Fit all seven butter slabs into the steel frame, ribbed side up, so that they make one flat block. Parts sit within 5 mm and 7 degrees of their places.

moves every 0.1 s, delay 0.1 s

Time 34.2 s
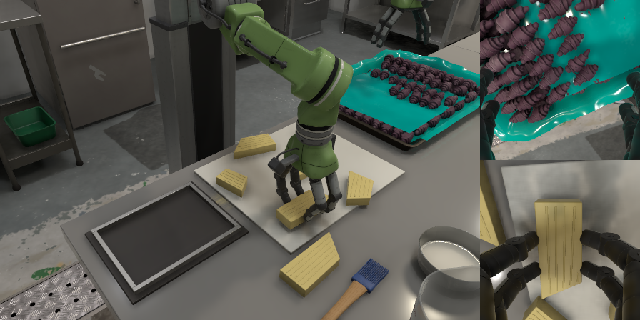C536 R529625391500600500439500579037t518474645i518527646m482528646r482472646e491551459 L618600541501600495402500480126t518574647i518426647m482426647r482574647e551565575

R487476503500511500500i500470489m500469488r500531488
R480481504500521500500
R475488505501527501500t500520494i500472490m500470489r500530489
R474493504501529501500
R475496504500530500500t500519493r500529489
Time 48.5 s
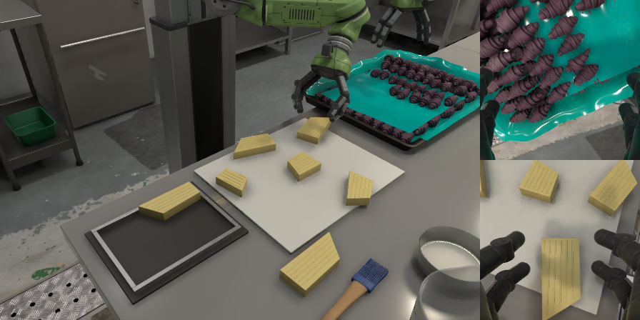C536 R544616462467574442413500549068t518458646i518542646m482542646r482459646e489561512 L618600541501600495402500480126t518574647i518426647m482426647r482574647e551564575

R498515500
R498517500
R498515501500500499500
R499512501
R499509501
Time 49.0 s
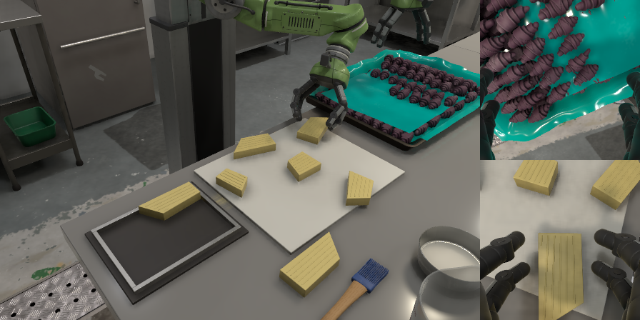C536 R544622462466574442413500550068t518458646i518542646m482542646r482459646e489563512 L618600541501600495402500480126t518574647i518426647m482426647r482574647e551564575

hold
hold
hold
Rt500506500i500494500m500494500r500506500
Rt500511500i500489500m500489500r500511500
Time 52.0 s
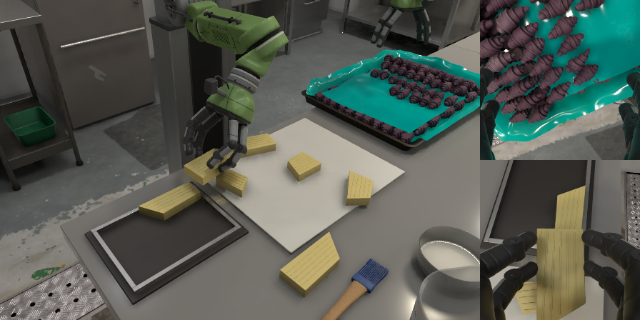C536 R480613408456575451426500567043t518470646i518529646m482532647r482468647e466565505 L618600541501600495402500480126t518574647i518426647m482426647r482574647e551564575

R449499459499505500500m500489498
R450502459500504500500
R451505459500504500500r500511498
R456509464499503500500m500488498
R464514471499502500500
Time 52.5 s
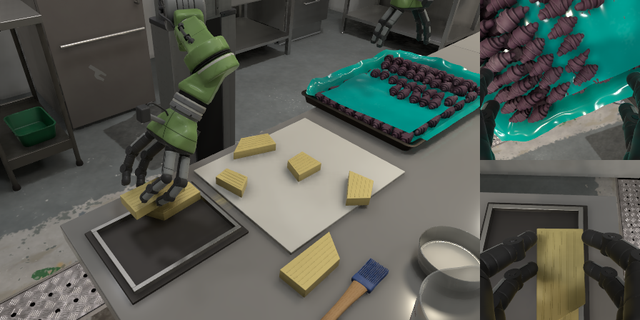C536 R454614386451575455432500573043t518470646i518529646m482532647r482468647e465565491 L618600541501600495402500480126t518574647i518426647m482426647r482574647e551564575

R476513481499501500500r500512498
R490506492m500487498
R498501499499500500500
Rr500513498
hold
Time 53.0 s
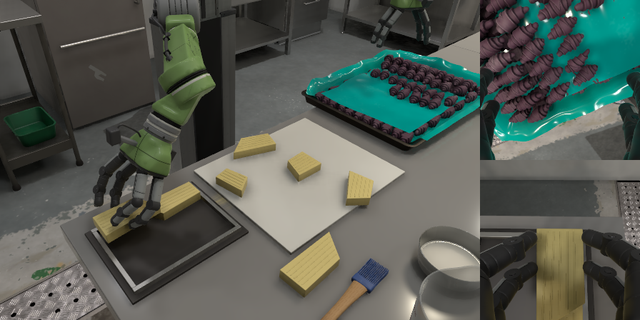C536 R445618379451575455433500574043t518470646i518529646m482531647r482468647e463564483 L618600541501600495402500480126t518574647i518426647m482426647r482574647e551564575

Rm500486497
Rr500514497
R501500501
R501499502
Rm500485497r500515496
hold
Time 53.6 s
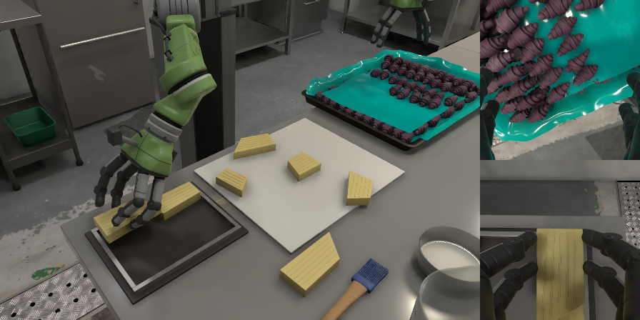C536 R446618379451574455433500574043t518470646i518529646m482532647r482468647e463564483 L618600541501600495402500480126t518574647i518426647m482426647r482574647e551564575

Rr500515496
R500500501r500515496
Rm500484496r500516496
R501500501
R501500501m500483496
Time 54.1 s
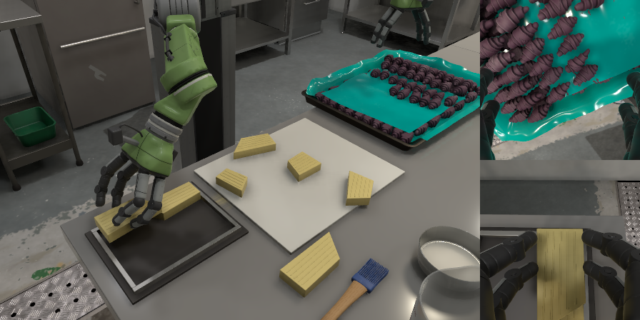C536 R446619379451574455433500574043t518470646i518529646m482532647r482469647e463564484 L618600541501600495402500480126t518574647i518426647m482426647r482574647e551564575

R501501501
R500503501
R500504501r500517496
R499506501m500482495
R499507501
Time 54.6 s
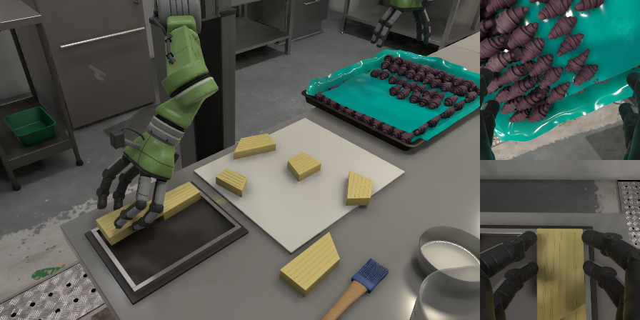C536 R446621379451574455433500574043t518470646i518529646m482532647r482469647e464565483 L618600541501600495402500480126t518574647i518426647m482426647r482574647e551564575

R499508501
R499507501m500482495r500518496
R498504502m500481495
R496502504
hold
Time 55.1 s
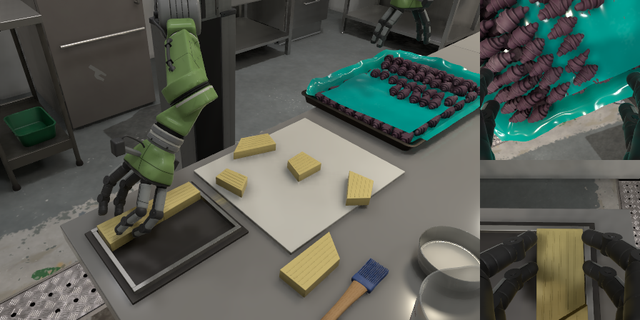C536 R446624379451574455433500574043t518470646i518529646m482531647r482468647e463565483 L618600541501600495402500480126t518574647i518426647m482426647r482574647e551564575

Rr500519495
Rm500481495
Rr500520495
Rm500480495
hold
hold
R499499502m500480494r500521494
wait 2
R499498502t500494500i500506500m500486495r500515495
Rt500488500i500512500m500493497r500509497
R499498501t500484500i500516500m500500498r500502498
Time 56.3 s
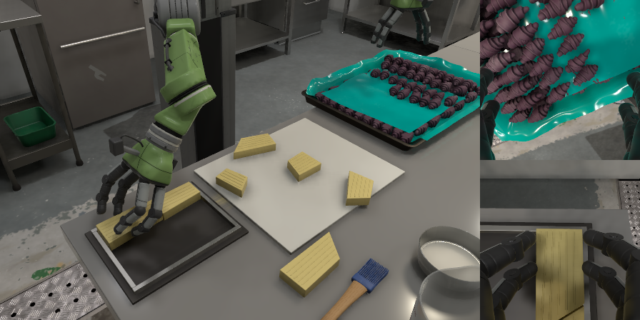C536 R445624379451574455433500574049t518467646i518532646m482531646r482468646e463565484 L618600541501600495402500480126t518574647i518426647m482426647r482574647e551564575

Rm500503499r500500499
Ri500507500m500506500r500497500
Rm500508501r500495500
Rm500511501r500493500
Rm500509501r500490501
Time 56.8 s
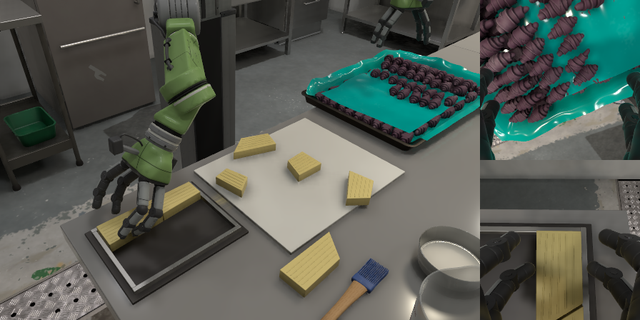C536 R445623379451574455433500574077t518453646i518546646m482540646r482462646e463565484 L618600541501600495402500480126t518574647i518426647m482426647r482574647e551564575

Rm500507501r500491501
R500497502t500504500i500496500m500497500r500501500
R501488503t500506500i500495500m500495500r500504500
R505480507i500495500
R515480518500502500500t500504500i500494500m500495500r500505500
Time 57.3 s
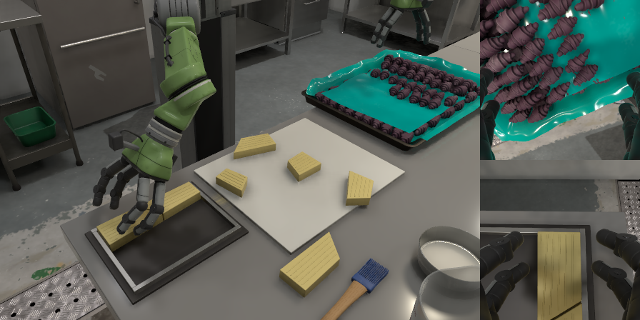C536 R446619380451574455433500574068t518458646i518542646m482541647r482459646e463565485 L618600541501600495402500480126t518574647i518426647m482426647r482574647e551564575

R526485530500504500500t500510499i500485498m500486498r500515498e507496517 Le503501498
R536492540500506500500t500501500i500499500m500501500r500499500
R543497547500508500500m500504501
R546500550500509500500m500507501r500492501
R547501551500510500500
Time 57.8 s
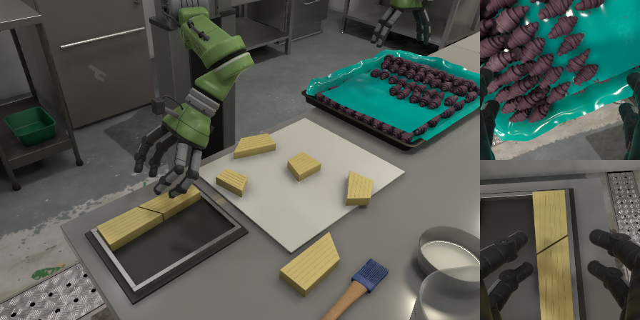C536 R463615398447574459440501580061t518461646i518538646m482539647r482461646e466565495 L618600541501600495402500480126t518574647i518426647m482426647r482574647e551565575

R546501551501511501500r500499500
R546501550501511501500
R546501550501511500500
R546501550501511500500
R545501549501510500500
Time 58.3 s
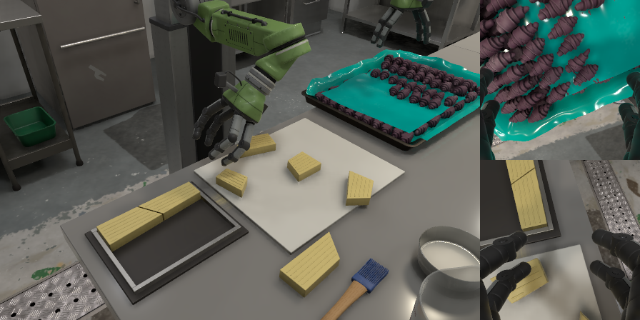C536 R489615427439574470457501590064t518460646i518540646m482540647r482460646e473563502 L618600541501600495402500480126t518574647i518426647m482426647r482574647e551565575

R542502546501508500500
R535503540501506500500
R526503530501505499500
R514502517
hold
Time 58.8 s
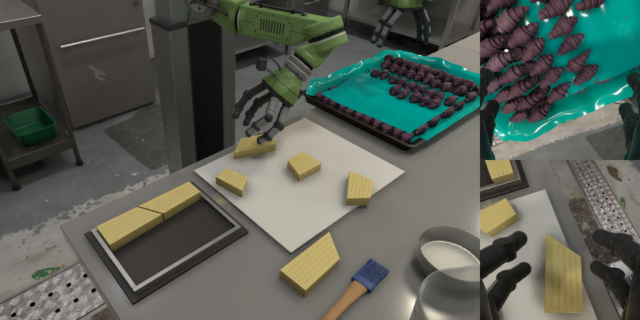C536 R505616445437574476465501594063t518460646i518540646m482540647r482460646e479560503 L618600541501600495402500480126t518574647i518426647m482426647r482574647e551565575

hold
hold
hold
hold
R499500500
hold
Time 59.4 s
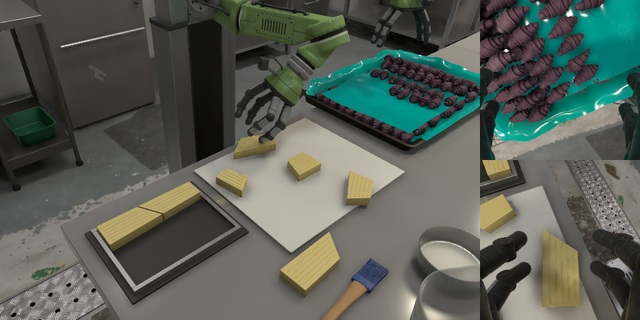C536 R505616445437574477466501594063t518460646i518540646m482540647r482460646e480560503 L618600541501600495402500480126t518574647i518426647m482426647r482574647e551565575

hold
R498501501
R498508501
R499515501501500501500
R499516500
R499514500
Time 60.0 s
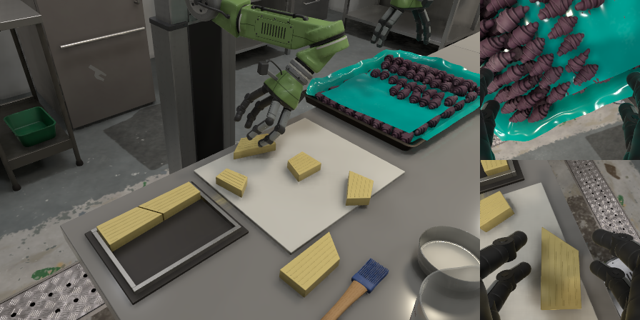C536 R505620445436574477466499594063t518460646i518540646m482540647r482460646e481562502 L618600541501600495402500480126t518574647i518426647m482426647r482574647e551565575

R499511500
R498508501
R498504501
hold
hold
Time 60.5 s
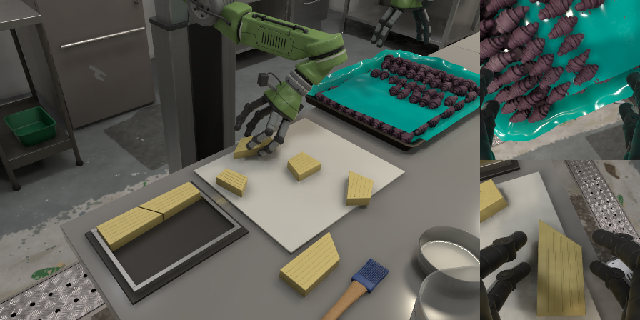C536 R505625445436574477466499594063t518460646i518540646m482540647r482460646e481564502 L618600541501600495402500480126t518574647i518426647m482426647r482574647e551565575

Rt500503500i500497500m500497500r500503500
Rt500508500i500492500m500492500r500508500
Rt500501500i500498500m500498500r500502500
R499500501t500508499i500488498m500488498r500512498
Rt500502500i500498500m500498500r500502500
Rt500504500i500496500m500495500r500504500
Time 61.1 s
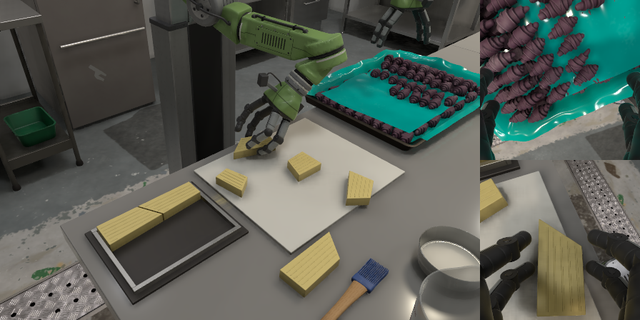C536 R505625445436574477466499594052t518465646i518534646m482534646r482466646e481564502 L618600541501600495402500480126t518574647i518426647m482426647r482574647e551565575

Rt500503500i500496500m500495500r500505500
Rt500513497i500480495m500479495r500520495
Rt500522493i500469489m500467488r500533489
Rt500518494
R499498501t500490503i500515505m500499500r500502500
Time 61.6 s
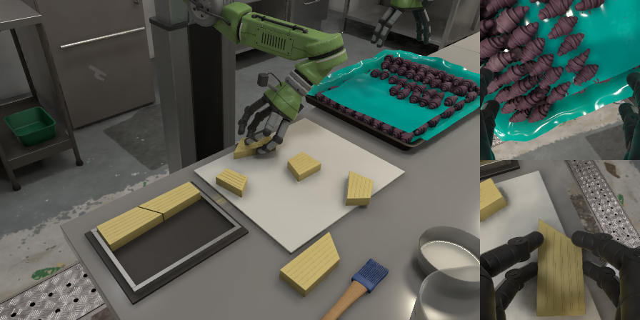C536 R505625445436574477466499594016t518481643i518513642m482529646r482470646e481564502 L618600541501600495402500480126t518574647i518426647m482426647r482574647e551565575

R499493501t500483506r500502501
R499487500
R498481499i500509502m500497500
R496477494m500496500
R492478481500498500500m500495500r500505499
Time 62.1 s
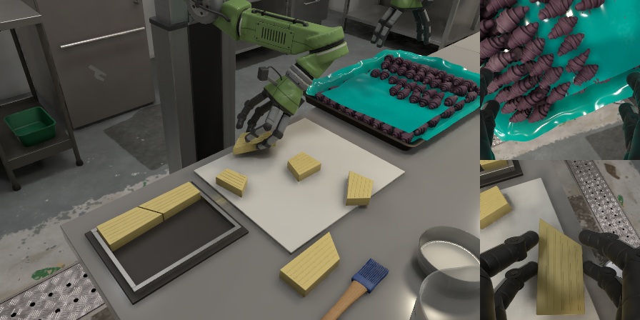C536 R505620445437574477466500594039t518472646i518527647m482531647r482469647e481562502 L618600541501600495402500480126t518574647i518426647m482426647r482574647e551565575

R487482467500496500500
R482489453500494500500m500494499r500506499
R479495445499492500500
R478499441499491500500
R478499441499490499500m500493498r500507498
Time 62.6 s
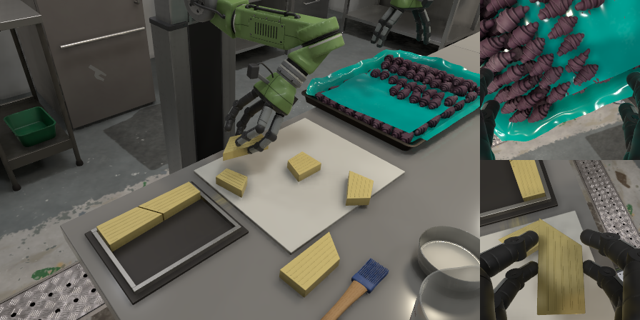C536 R498612425439574473458499591041t518472646i518528647m482531647r482469647e480560496 L618600541501600495402500480126t518574647i518426647m482426647r482574647e551565575

R478499441499489499500
R478500441499489499500m500492498
R478503442499490499500r500508498
R479506444499491499500
R482511453498493499500m500491498r500509498
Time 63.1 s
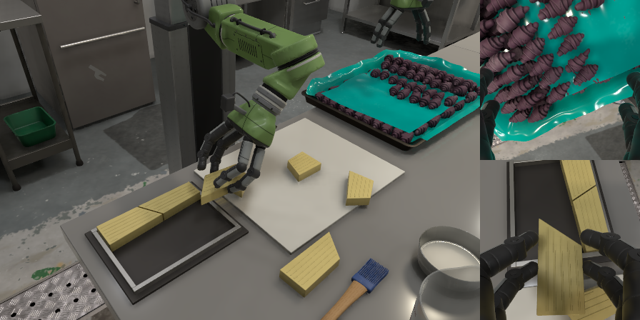C536 R486614390445575462443499582041t518472647i518528647m482531647r482469647e480559479 L618600541501600495402500480126t518574647i518426647m482426647r482574647e551565575

R486514464498495499500
R492510481499496499500r500509498
Rm500490498r500510498
hold
R500499502
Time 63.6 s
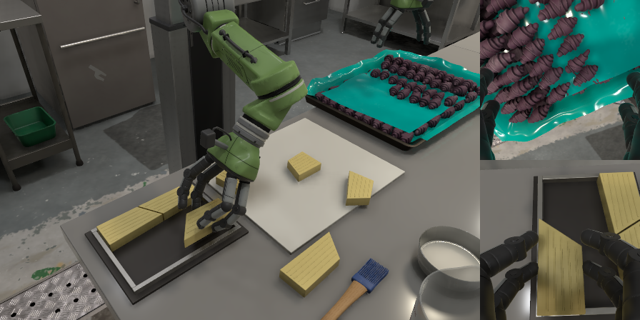C536 R482618377448575459438500578041t518472647i518528647m482530647r482470647e480558472 L618600541501600495402500480126t518574647i518426647m482426647r482574647e551565575

Rm500489498r500511498
hold
R499501501
R498503502m500488498r500512498
R497506502500500499500m500488497
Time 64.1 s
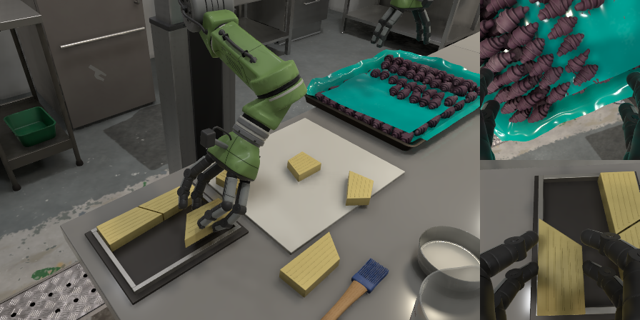C536 R482618377448575458437500578041t518472647i518528647m482530647r482470647e480558473 L618600541501600495402500480126t518574647i518426647m482426647r482574647e551565575

R497507502
R498507502m500487497r500513497
R499507502
R499506501
R499504501m500487497r500514497
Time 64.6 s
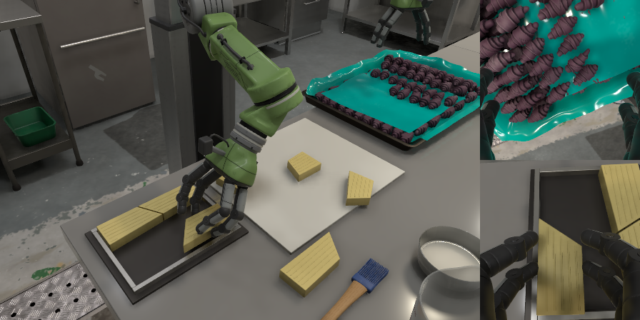C536 R481622377449575458437501578041t518472647i518528647m482530647r482470647e480559472 L618600541501600495402500480126t518574647i518426647m482426647r482574647e551565575

R500503502
R502501502m500486497
R503500501r500515496
R502500501
hold
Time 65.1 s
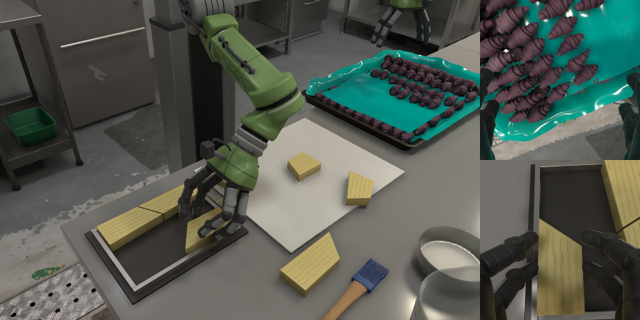C536 R482624377449575458437501578041t518472647i518528647m482530647r482470647e480559472 L618600541501600495402500480126t518574647i518426647m482426647r482574647e551565575

Rm500485496r500515496
hold
Rm500484496r500516496
hold
R500499502
hold
Rm500483496
Rr500517496
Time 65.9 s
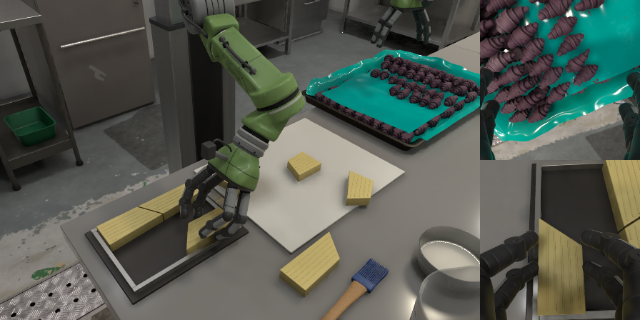C536 R482624377449575458437501578041t518472647i518528647m482530647r482470647e480559472 L618600541501600495402500480126t518574647i518426647m482426647r482574647e551565575

hold
Rt500499500i500501500
R500498502t500493500i500507500m500489496r500511497
Rt500488500i500512500m500496498r500504498
R500498502t500485500i500515500m500503499r500496499
Rm500505499r500494499
Rm500507500r500492500
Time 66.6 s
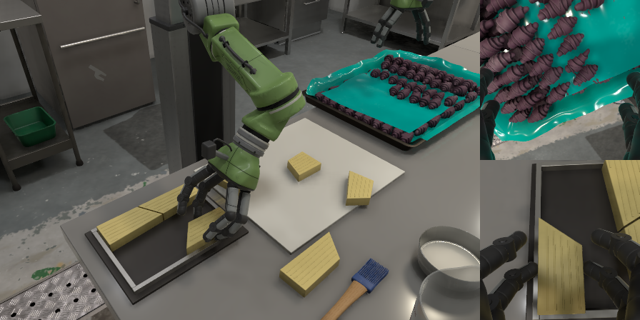C536 R482624377449575458437501578067t518458647i518541647m482532646r482468646e480559472 L618600541501600495402500480126t518574647i518426647m482426647r482574647e551565575

Rm500510500r500490500
Rm500509501r500491501
Ri500501500m500507501r500493501
hold
Rm500502500
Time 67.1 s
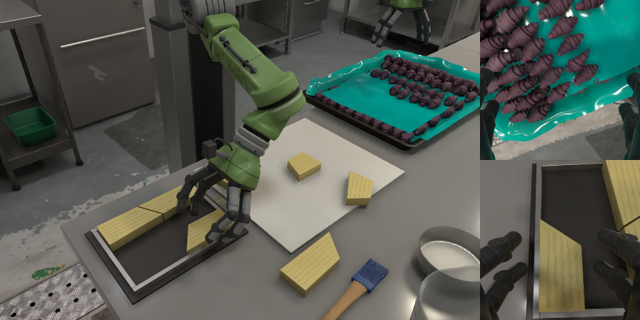C536 R483624377449575458437501578074t518455647i518545647m482544647r482455647e480559472 L618600541501600495402500480126t518574647i518426647m482426647r482574647e551565575

R499497502t500504500i500497500m500497500r500503500
R499491502t500505500i500494500m500494500r500506500
R500484500499499500500t500513499i500482498m500482498r500518498
R503480494498498502500t500503500i500496500m500496500r500503500
R507480488498497504500t500497500i500504500m500504500r500496500
R510487483497497504500
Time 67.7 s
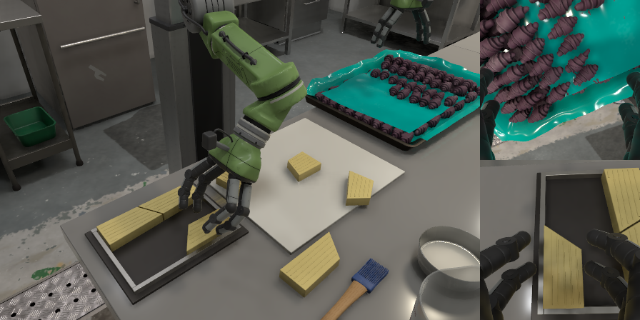C536 R483618376449574456436501577053t518464646i518533646m482533646r482467646e480558472 L618600541501600495402500480126t518574647i518426647m482426647r482574647e551565575

R511494482497496504500
R507498489
R502499497499499501500
R499499502m500501500
hold
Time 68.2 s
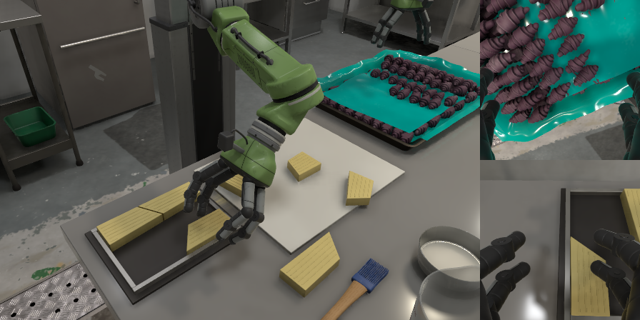C536 R487615369447569452433500574067t518459646i518541646m482541646r482459647e484554467 L618601541501600495402500480126t518574647i518426647m482426647r482574647e551565575

hold
hold
R499500501
R498500501
R498500501
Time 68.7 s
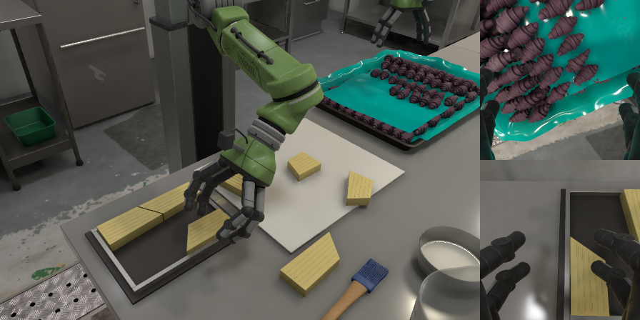C536 R487615369447569451433500574067t518459646i518541646m482541646r482459647e484554467 L618600541501600495402500480126t518574647i518426647m482426647r482574647e551565575

hold
hold
hold
B503502500
B512508500
B524516500
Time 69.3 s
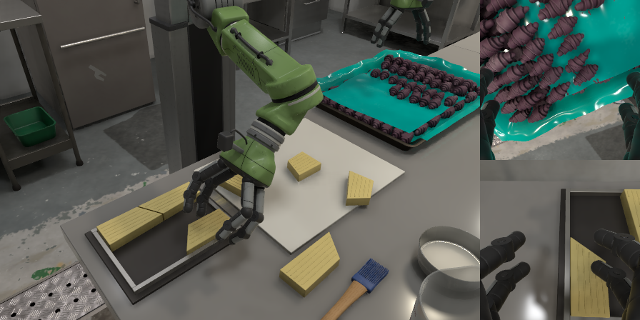C536 R487615369447569451433500574067t518459646i518541646m482541646r482459647e485554467 L618600541501600495402500480126t518574647i518426647m482426647r482574647e551565575

B534523500
B541527500
B546530500
B547531500
B543529500
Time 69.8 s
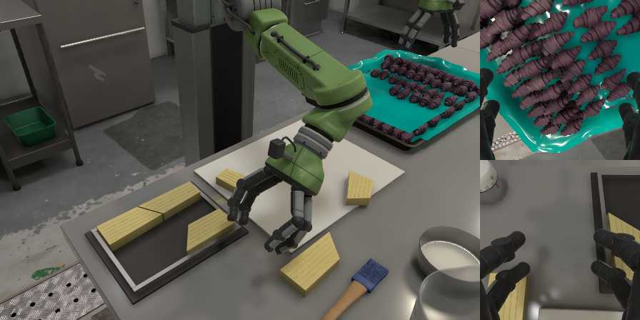C536 R509615363447569451433500574067t518459646i518541646m482541646r482459647e506554461 L639601535500600495402499480126t518574647i518426647m482426647r482574647e572565569

B536524500
B527518500
B516510500
hold
hold
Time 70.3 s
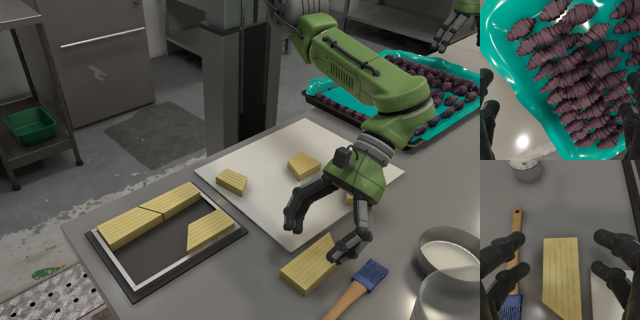C536 R529615359447569451433500574067t518459646i518541646m482541646r482459647e526554457 L659601531500600495402499480126t518574647i518426647m482426647r482574647e592565565

hold
hold
hold
hold
hold
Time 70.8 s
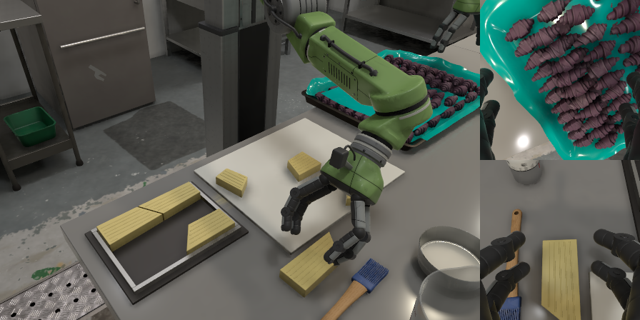C536 R527615359447569451433500574067t518459646i518541646m482541646r482459647e526553456 L658600530501600495402500480126t518574647i518426647m482426647r482574647e592565564

hold
hold
hold
R498509501
R499519502
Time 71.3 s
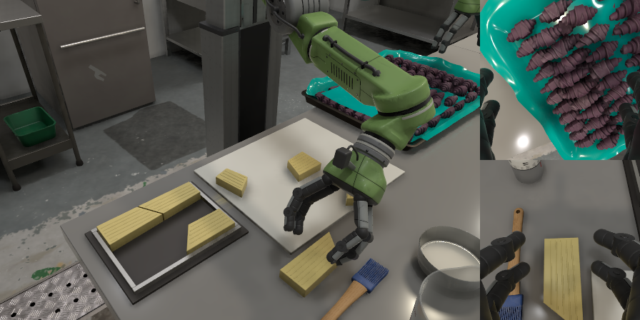C536 R528615359447569451433500574067t518459646i518541646m482541646r482459647e526553456 L659600531501600495402500480126t518574647i518426647m482426647r482574647e592565564

R500522502
R500518502
R499514502
R498510502
R499505502
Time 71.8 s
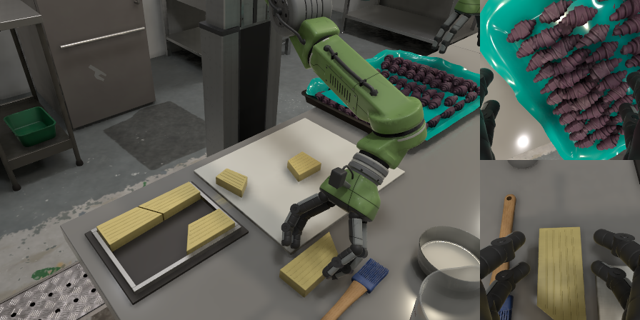C536 R528625359446569451433500574067t518459646i518541646m482541646r482459647e527554454 L659601530501600495402500480126t518574647i518426647m482426647r482574647e592565564

hold
hold
R499500501
hold
Rt500503500i500497500m500497500r500503500
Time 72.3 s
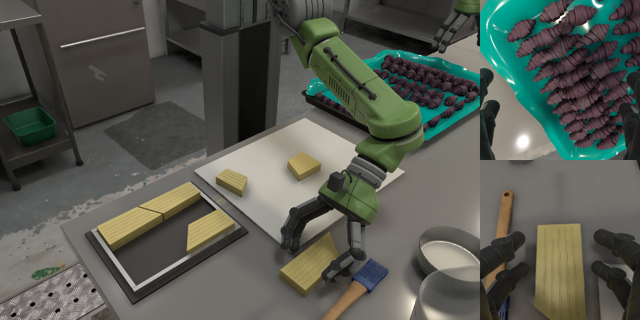C536 R528626359447569451433500574067t518459646i518541646m482542646r482459647e527553453 L659600531501600495402500480126t518574647i518426647m482426647r482574647e592565564

Rt500508500i500492500m500491500r500508500
Rt500501500i500498500m500498500r500502500
Rt500508499i500488498m500488498r500512498
Rt500518496i500475494m500475494r500525494
Rt500504500i500497500m500496500r500504500
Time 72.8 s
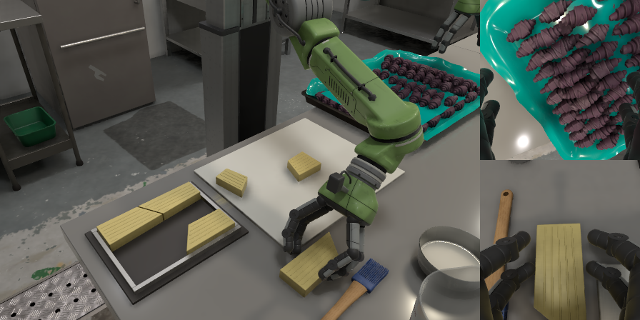C536 R528626359447569451433500574049t518467646i518532645m482533646r482467646e527554453 L659600530501600495402500480126t518574647i518426647m482426647r482574647e592565564

Rt500500501i500500501m500496500r500504500
Rt500495502i500509503m500498501r500502501
R499497501m500496501
R499492501r500504501
R499485501i500501500m500495500r500505500
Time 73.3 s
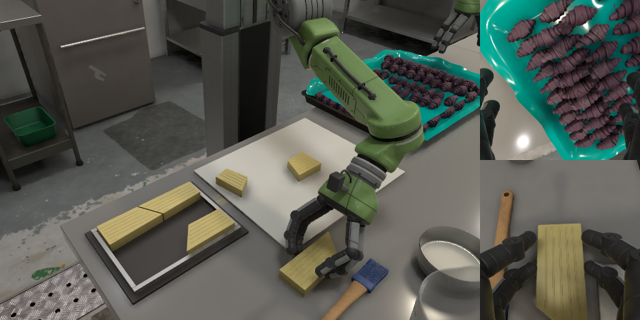C536 R528625359447569451433500574044t518470646i518530646m482533647r482467647e527554454 L659601530501600495402500480126t518574647i518426647m482426647r482574647e592565564

R497476501
R492472502m500495499r500506499
R475473503500501500500m500494499
R456479503r500506498
R440488503500502500500m500493499r500507498
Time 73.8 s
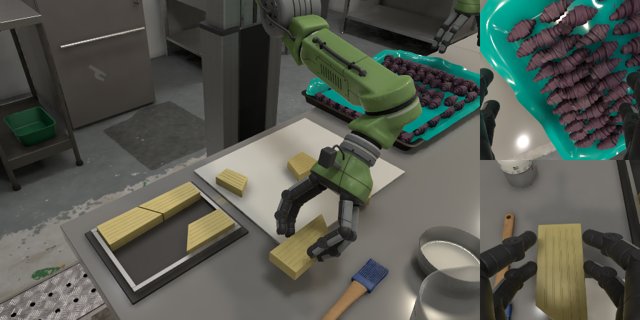C536 R521614360447570452433501574044t518470646i518530646m482532647r482468648e523556458 L659601530500600495402499480126t518574647i518426647m482426647r482574647e592565564

R432495504500503500500
R430499504m500492498r500507498
R430500504500502501500r500508498
R431502505500502501500
R434505505500502501500m500491498
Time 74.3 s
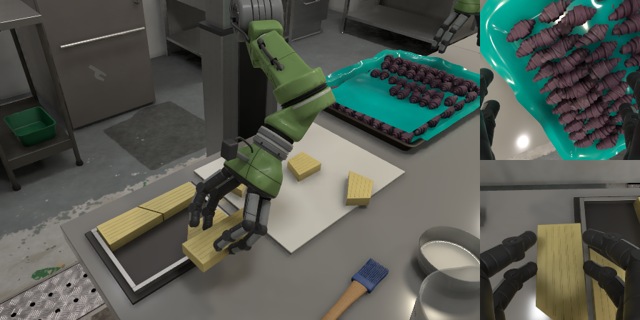C536 R485613361446570454435500576044t518470646i518530646m482532647r482468647e507561465 L658600530501600495402500480126t518574647i518426647m482426647r482574647e592565564

R443511505500502501500r500509498
R456514504
R476510502499501500500m500490498r500510498
R492503501
hold
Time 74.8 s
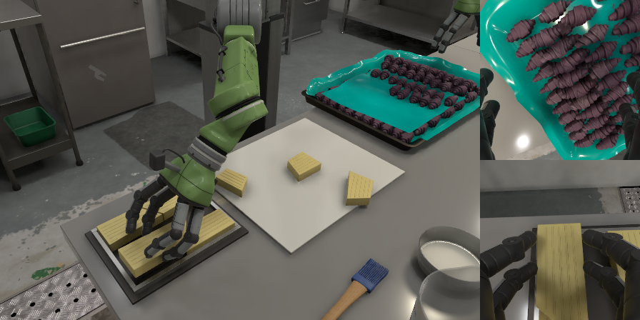C536 R463618362444570455437500578044t518470646i518530646m482532647r482468647e498564467 L658600530501600495402500480126t518574647i518426647m482426647r482574647e593565564

Rm500489497r500511498
hold
hold
R500498501m500488498r500512498
R501498501
Rr500513498
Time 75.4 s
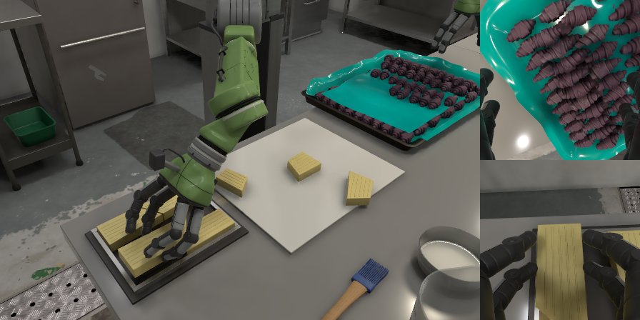C536 R463618362444570455437500578044t518470646i518530646m482532646r482468647e498564467 L658600530501600495402500480126t518574647i518426647m482426647r482574647e592565564

hold
Rm500487497
Rr500513497
R499499502m500486497r500514497
R499500503
R499500504500500501500
R499501503m500485497r500515497
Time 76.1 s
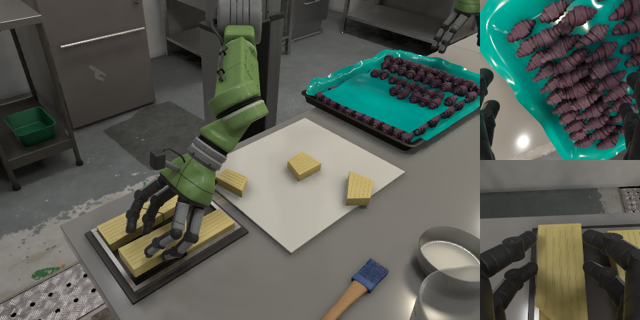C536 R463618362444570455437500578044t518470646i518530646m482532647r482468647e498564467 L658600530501600495402500480126t518574647i518426647m482426647r482574647e592565564

R499502503
R499503502
R500505501m500484497
R500506501r500516497
R500507502
